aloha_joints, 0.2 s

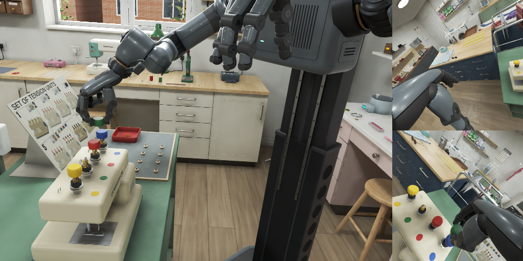R joints 28 49 -43 112 19 -84 75, 587 -216 293, 0 0 -100, 93 -37 0, 22, tips 17 28 123, 25 65 124, 6 67 124, -13 42 57. L joints 37 67 -12 127 61 -95 48, 548 258 542, 0 0 -100, -100 0 0, 96, tips 17 13 122, 29 -106 123, 6 -107 125, -18 -107 121. Torso joints 865. Camera 858 515 597, -59 -70 -40, -78 62 6
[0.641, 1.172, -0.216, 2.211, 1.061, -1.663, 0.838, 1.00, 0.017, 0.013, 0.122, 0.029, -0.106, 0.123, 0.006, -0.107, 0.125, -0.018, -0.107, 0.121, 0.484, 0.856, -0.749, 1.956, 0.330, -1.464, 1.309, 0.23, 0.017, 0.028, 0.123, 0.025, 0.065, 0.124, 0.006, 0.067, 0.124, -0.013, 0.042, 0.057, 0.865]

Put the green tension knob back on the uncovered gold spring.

[0.639, 1.172, -0.215, 2.212, 1.061, -1.662, 0.838, 1.00, 0.017, 0.013, 0.122, 0.029, -0.106, 0.123, 0.006, -0.107, 0.125, -0.018, -0.107, 0.121, 0.618, 0.727, -0.823, 1.805, 0.314, -1.479, 1.326, 0.08, 0.019, 0.043, 0.119, 0.024, 0.059, 0.122, 0.006, 0.059, 0.121, -0.013, 0.041, 0.058, 0.865]
